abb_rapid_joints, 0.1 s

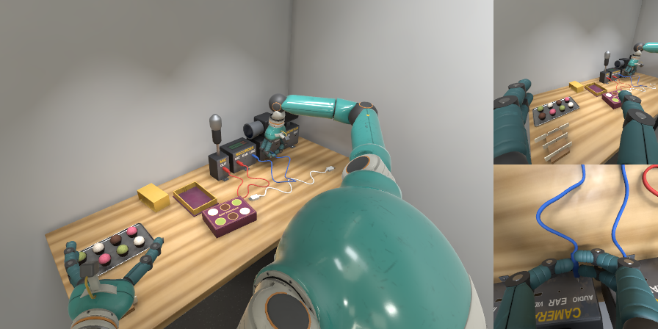R joints 81 94 -50 94 94 -88 -49, 517 -450 48, 8 -2 -100, 32 95 1, 3, tips 0 -12 129, 12 6 131, -12 10 131. L joints -53 64 80 144 -4 21 -172, 358 301 257, 77 -63 -7, -64 -77 -8, 126, tips 0 75 145, 12 -74 147, -12 -74 147. Torso joints 386. Base. Camera -73 439 669, 54 -65 -53, -78 -63 -2
T_ROB_R: MoveAbsJ [80.7,93.9,-49.6,93.8,94.4,-87.5,-48.5], vmax, fine, tool0;
T_ROB_R: g_MoveTo 2.7;
T_ROB_R: Set_thumb [0.0,-11.8,128.9];
T_ROB_R: Set_index [11.5,5.8,130.8];
T_ROB_R: Set_middle [-11.5,10.1,130.5];
T_ROB_L: MoveAbsJ [-53.0,64.1,79.6,143.8,-4.4,20.6,-172.2], vmax, fine, tool0;
T_ROB_L: g_MoveTo 126.1;
T_ROB_L: Set_thumb [0.0,75.1,145.4];
T_ROB_L: Set_index [11.5,-74.1,146.5];
T_ROB_L: Set_middle [-11.5,-74.1,146.5];
Set_torso [386.4];
Set_base [0.0,0.0,0.0];

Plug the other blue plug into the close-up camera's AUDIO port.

T_ROB_R: MoveAbsJ [81.0,93.4,-49.6,93.0,94.1,-87.8,-49.4], vmax, fine, tool0;
T_ROB_R: g_MoveTo 0.0;
T_ROB_R: Set_thumb [0.0,-1.6,122.3];
T_ROB_R: Set_index [11.5,-3.9,124.8];
T_ROB_R: Set_middle [-11.5,0.7,124.8];
Set_base [-0.2,-0.1,0.0];
